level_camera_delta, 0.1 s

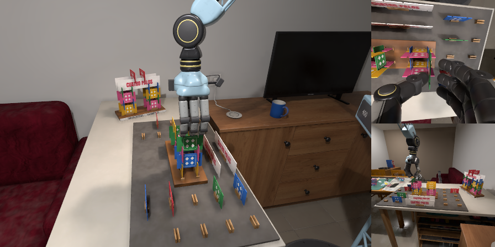R 22 327 592, 3 99 -12, 19 -13 -97, 16, tips 0 -21 176, 30 18 178, 0 18 178, -30 18 178. Base. Camera 552, 1 47 88, 100 -2 0

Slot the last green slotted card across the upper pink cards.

R516489483500525500501t500500500i500499500m500500500r500500500 B500500500
